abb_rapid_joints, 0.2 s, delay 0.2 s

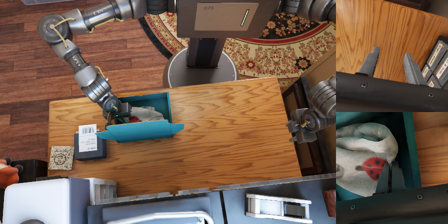R joints 107 65 -123 113 -56 1 -51, 483 -400 34, 15 20 -97, 13 -97 -18, 4. L joints 125 29 -126 101 -67 25 76, 555 261 183, 1 0 -100, 99 13 1, 46. Torso joints 632. Base. Camera 777 -174 1160, -29 -3 -96, -2 100 -3
T_ROB_R: MoveAbsJ [107.1,65.5,-123.2,113.4,-56.0,0.8,-50.8], vmax, fine, tool0;
T_ROB_R: g_MoveTo 3.5;
T_ROB_L: MoveAbsJ [124.8,29.0,-125.8,101.3,-66.7,24.9,75.7], vmax, fine, tool0;
T_ROB_L: g_MoveTo 45.9;
Set_torso [631.7];
Set_base [0.0,0.0,0.0];

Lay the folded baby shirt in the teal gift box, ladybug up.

T_ROB_R: g_MoveTo 18.5;
Set_base [-0.2,0.0,0.0];
